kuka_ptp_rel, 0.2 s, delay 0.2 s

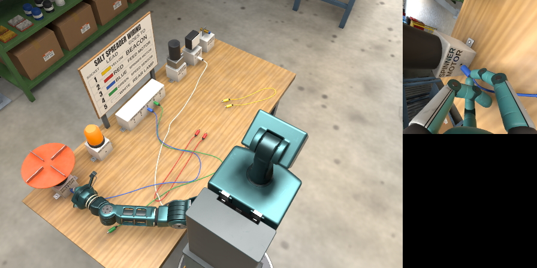R joints -123 42 53 101 36 79, -192 654 45, 3 74 -67, -3 -67 -74, 17, tips 0 29 107, 9 5 151, -9 5 151. Torso joints 575. Base. Camera -379 -95 1320, 47 32 -83, 56 -83 0

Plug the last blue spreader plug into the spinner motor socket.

PTP_REL {A1 0.34, A2 1.64, A3 -3.39, A4 -2.23, A5 -0.57, A6 2.82}
GRIP(1.8)
